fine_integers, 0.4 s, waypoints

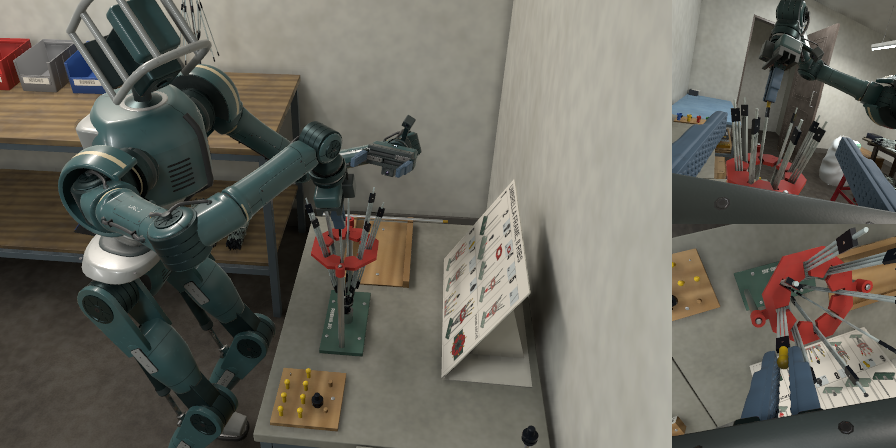R 486 -86 360, 7 26 -96, -17 95 24, 10. L 500 160 344, -14 -96 23, -99 15 1, 100. Base. Camera 828 -1162 1149, -25 78 -58, 95 30 -2
48606,-8601,36039,-2485,30110,3891,1011,49979,16019,34416,9478,-10853,11816,9997,0,0,0

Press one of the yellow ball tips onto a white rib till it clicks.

48606,-8588,35965,-2491,30252,3950,2511,50090,16045,34405,9481,-10842,11811,9997,-5,9,1
